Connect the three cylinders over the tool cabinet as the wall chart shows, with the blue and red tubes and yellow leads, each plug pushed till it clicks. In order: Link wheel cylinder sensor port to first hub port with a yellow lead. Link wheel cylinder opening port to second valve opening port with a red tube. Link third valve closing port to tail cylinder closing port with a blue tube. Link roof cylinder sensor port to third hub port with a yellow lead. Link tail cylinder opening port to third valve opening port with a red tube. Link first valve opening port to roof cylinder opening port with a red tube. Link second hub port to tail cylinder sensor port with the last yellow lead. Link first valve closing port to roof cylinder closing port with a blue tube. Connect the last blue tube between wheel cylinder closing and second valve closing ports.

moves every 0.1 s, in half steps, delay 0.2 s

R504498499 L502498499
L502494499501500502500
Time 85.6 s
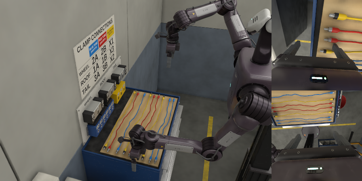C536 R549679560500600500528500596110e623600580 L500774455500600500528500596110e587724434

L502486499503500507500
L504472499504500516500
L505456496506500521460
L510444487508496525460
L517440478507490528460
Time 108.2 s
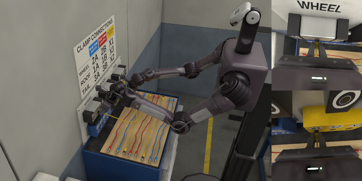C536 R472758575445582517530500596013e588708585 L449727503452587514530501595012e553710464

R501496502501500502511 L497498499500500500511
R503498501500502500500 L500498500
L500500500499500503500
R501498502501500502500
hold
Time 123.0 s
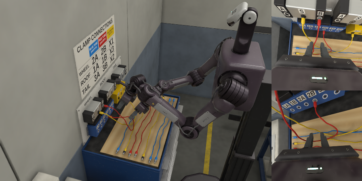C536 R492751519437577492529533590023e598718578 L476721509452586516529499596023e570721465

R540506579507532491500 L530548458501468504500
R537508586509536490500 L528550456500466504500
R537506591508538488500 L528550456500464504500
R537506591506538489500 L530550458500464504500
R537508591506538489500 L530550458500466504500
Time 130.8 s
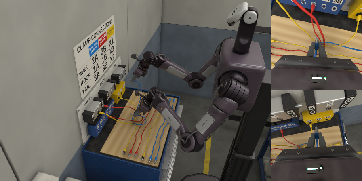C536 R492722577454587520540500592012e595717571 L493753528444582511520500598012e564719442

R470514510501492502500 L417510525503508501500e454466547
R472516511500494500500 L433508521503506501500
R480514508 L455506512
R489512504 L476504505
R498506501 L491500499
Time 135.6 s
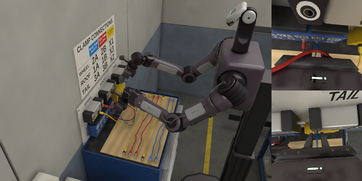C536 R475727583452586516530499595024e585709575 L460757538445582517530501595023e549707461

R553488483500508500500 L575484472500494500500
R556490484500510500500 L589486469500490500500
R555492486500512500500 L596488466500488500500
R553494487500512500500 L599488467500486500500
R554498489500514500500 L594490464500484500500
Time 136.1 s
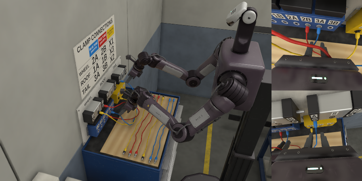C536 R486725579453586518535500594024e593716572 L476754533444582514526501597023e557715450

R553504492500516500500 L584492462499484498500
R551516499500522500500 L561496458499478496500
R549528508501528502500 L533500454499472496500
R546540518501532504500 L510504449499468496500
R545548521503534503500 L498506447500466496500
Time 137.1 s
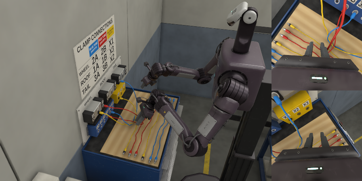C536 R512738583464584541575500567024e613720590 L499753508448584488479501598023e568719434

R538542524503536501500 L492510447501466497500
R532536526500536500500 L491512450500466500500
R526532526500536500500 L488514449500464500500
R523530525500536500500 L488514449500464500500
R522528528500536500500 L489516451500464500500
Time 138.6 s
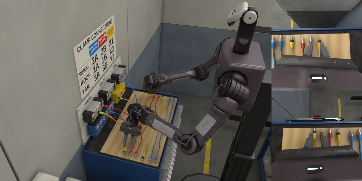C536 R527765603514582556597500475024e608716593 L485765473480586453408500539023e563717438

R506496498500500500500
hold
R501500502 L501502497
R500506506 L499512496
R503510512 L498522494
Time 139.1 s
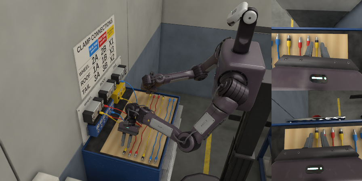C536 R526765604515582555596500473024e606716592 L483765474481586453407500538023e561717440

R504512509 L500516496
R503512503 L502506499
R504516499 L502510499
R504522499 L504520499
R502522499 L502520499
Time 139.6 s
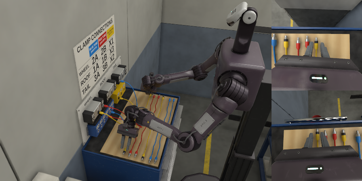C536 R525768606515582555596500473024e606716592 L482769473481586453407500538023e562717440

R502518499 L502516499
R502508499 L502508499
hold
L502504499502500499500
R502502499498500501476 L502504499502500499477
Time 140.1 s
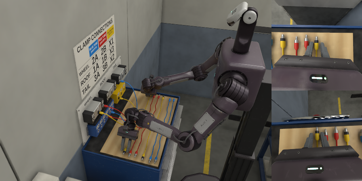C536 R525773606515582556596500473024e606716591 L482773473481586453407500538023e562717441

hold
hold
hold
L502504499
hold
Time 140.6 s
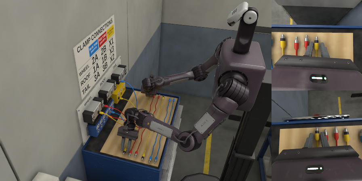C536 R526773606515582555596500473021e606716591 L482773473481587454407500538019e562717441

L502502499
R499496498500496500500 L501496502500504500500
R499488496500490500500 L502488506500510500500
R495474493500480500500 L506468515500518500500
R496464489500472500500 L512452525500526500500
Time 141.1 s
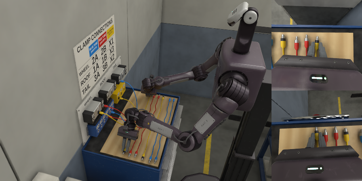C536 R525773605515582555597500474012e606716591 L482773473481587454408500539012e562718441

R494464485500468500500 L523440540500530500500
R491468484501466502500 L529434555500534500500
R488472486500464500500 L532430563500534500500e503504507
R488476486500464500500 L533432566500534500500e502504516
R488476486500464500500 L533432566500536500500e499504520
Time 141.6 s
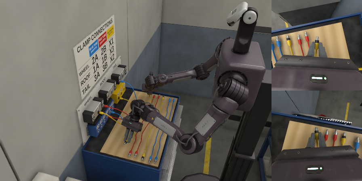C536 R523765602500582557600500500012e611716595 L486760483470587460420500560012e564718437

R489474483500464500500 L533432566500536500500
R490476485500464500500 L531434567500534500500
R488478486500464500500 L523436568500536500500
R488486486500464500500 L511446569500536500500
R487490488501464502500 L500456569500534500500
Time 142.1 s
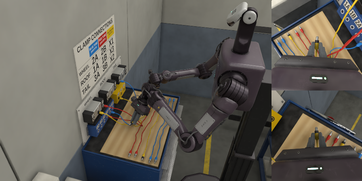C536 R519759598480582554594500534012e616716598 L494742501458587472445500583012e564719442

R487492488501464502500 L493460568500534500500
R487494488500464500500 L489462569500536500500
R487494488500464500500 L489464569503536501500
R488496487500464500500 L490464567503536501500
R488494487500462500500e507504495 L488462567500536500500
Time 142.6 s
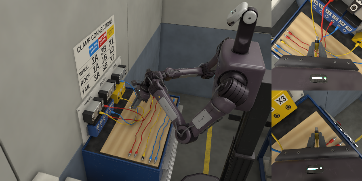C536 R515756595463582544577500564012e621717599 L494729521452587487476501597012e561717455

R485494489500464500500 L486466566500534500500
R469496497500466500500 L473474561501534502500
R452500504498468501500 L458488551501532502500
R432498514498470501500 L440504539502530499500
R418502520500474500500 L428518529502526499500
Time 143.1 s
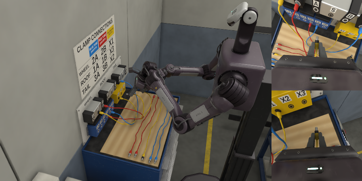C536 R509755593451582529551500586012e623718597 L489721539450587504509500600012e559714468

R420504521500482500500 L432526519503518501500
R434506518500488500500 L446526511501512502500
R458502513501494502500 L468518506
R479500506 L486510502
R494498502
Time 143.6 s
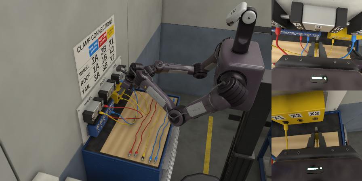C536 R489757599446582517531501595012e607714596 L472726548453587515530500595012e554707475

hold
hold
hold
hold
hold
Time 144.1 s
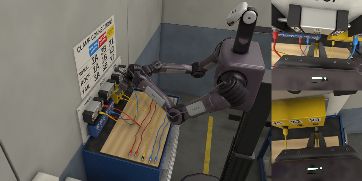C536 R486757600445582517530501595012e605713596 L470727549452586515530500595012e553706475

R503498497 L502498495
L504498494
hold
R503498497
hold
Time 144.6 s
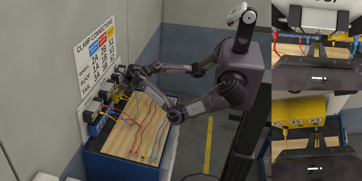C536 R486758600445582517531501595012e605713596 L470727548452586515530500595012e553706475

hold
R501496497 L499498498
R497494499 L496496500
R493494499 L494494500
R493496499 L492496501
R493498499 L492498501
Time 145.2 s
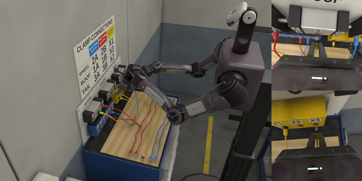C536 R485757600445582517531501595012e604713596 L469727549452586515530500595012e553706475

R494498500 L494500500
R494498500 L496500500
R493500499 L496502500
R493498499 L494498500
R492494501 L492496501
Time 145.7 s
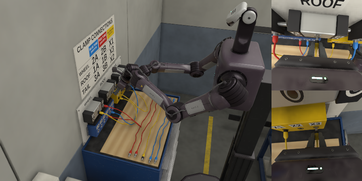C536 R483757601445582517531501595012e602712596 L466727550452587515530500595012e551704476

R488494503501500502500 L487494501501500502500
R486494503501500504500 L484494502501500504500
R484492504502500506500 L484494502502500506500
R482492503 L482494503
R478492505 L478494505504500505500
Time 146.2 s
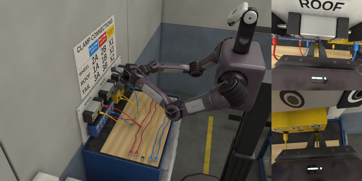C536 R481758601446582517530500595012e600711595 L465728550453587514530501595012e550702478

R476492505 L474494506
R474492506500500506500 L478494505
L478494505
hold
hold
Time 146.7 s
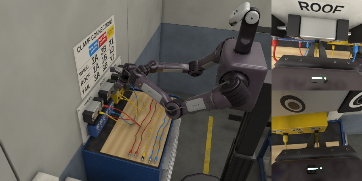C536 R480758602445582518530500595012e597709595 L464727550453587515530501595012e549700479

R490494502501500502500 L490496502503500503500
R499496498500500500512 L497498499500500500511
R501496497 L499498498
hold
hold
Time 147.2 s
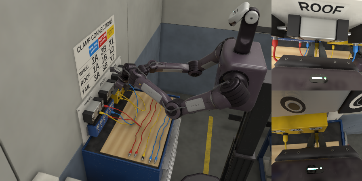C536 R480757602446582517530500595012e597710595 L464727550454587514530501595012e549700479

R507496497 L507496495
R515492494 L514492492
R522490491 L522490489
R538488487502504499500e520506507 L538488482500498500500
R555484482500508500500 L556486478500494500500
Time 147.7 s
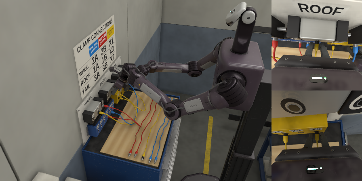C536 R480757602445582517530500595024e599711595 L463727551453587514530501595023e549701478

R575484476500512500500 L572486471500486500500
R587488476500518500500 L583488464500480500500
R584492477500526500500 L581498454501474502500
R575496483499530498500 L569508446501472502500
R559500487499532496500 L547524436501468502500
